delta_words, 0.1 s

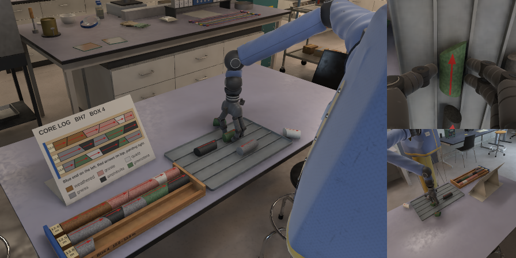R 176 820 1346, 0 100 1, 65 0 -76, 48, tips 0 -36 176, 15 35 178, -15 35 178. Base. Camera 857, 0 51 86, 100 0 0

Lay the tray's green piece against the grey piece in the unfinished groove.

R right 0 close 9t500505500i500495500m500495500 B500500500
